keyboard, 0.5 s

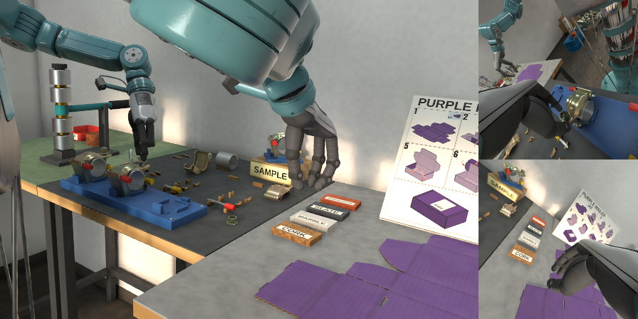R 117 189 605, 0 100 0, 82 0 58, 17, tips 15 31 124, 21 62 126, 4 63 125. L -211 230 891, 0 100 0, -47 -1 88, 14, tips 15 -26 124, 15 -68 126, 6 -43 72. Base. Camera 335, 1 25 97, 100 -6 0

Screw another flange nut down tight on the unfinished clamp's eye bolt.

L> s2 q50 x1 middle 0 0 1
